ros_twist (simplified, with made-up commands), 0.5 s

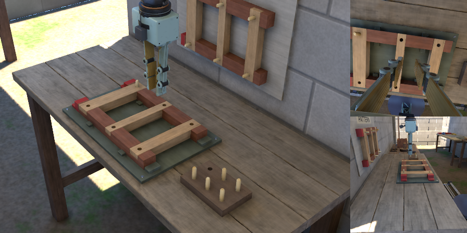R 803 70 966, 1 1 -100, 0 -100 -1, 34. Camera 74 -920 1693, 52 64 -57, 78 -63 0

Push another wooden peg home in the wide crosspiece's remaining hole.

twist: {linear: {x: -0.069, y: -0.232, z: 0.000}, angular: {x: 0.00, y: 0.00, z: 0.00}}
gripper: {position: 0.034}
